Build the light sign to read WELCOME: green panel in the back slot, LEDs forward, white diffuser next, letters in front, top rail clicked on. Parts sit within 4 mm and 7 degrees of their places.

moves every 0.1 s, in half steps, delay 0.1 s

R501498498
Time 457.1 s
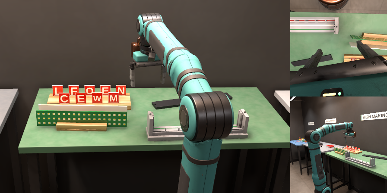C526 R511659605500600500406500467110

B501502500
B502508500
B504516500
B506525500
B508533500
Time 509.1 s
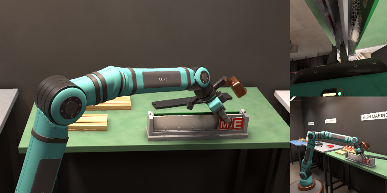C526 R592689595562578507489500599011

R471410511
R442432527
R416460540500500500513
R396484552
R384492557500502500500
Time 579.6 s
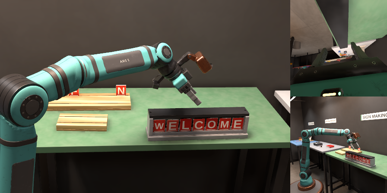C526 R555664591567574507489500599076

R412438424
R416440428
R428448437
R443458450
R465474469
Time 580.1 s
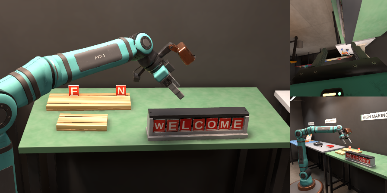C526 R538652577567574507489500599076

hold
R494494494
hold
hold
hold
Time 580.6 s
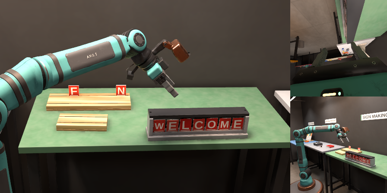C526 R535650574567574507490500599076

hold
hold
hold
hold
hold
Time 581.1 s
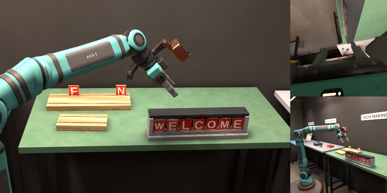C526 R535650574567574507490500599076

done
